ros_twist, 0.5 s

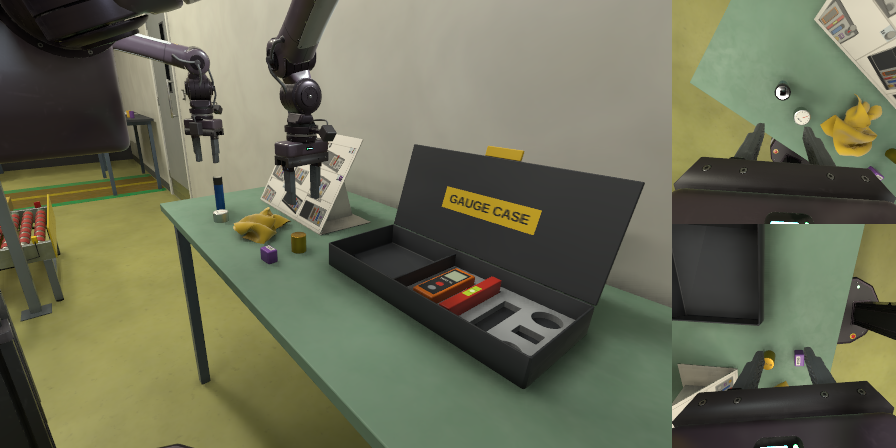R 462 -81 1001, 0 0 -100, -100 0 0, 56. L 495 423 1010, 0 -1 -100, 41 -91 1, 54. Base. Camera -37 -673 1229, 67 66 -36, 70 -71 1

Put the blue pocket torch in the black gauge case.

right_twist: {linear: {x: 0.000, y: 0.000, z: 0.000}, angular: {x: 0.00, y: 0.00, z: 0.00}}
right_gripper: {position: 0.056}
left_twist: {linear: {x: 0.060, y: 0.045, z: -0.030}, angular: {x: 0.00, y: 0.00, z: -0.02}}
left_gripper: {position: 0.054}
cmd_vel: {linear: {x: 0.000, y: 0.000}, angular: {z: 0.000}}
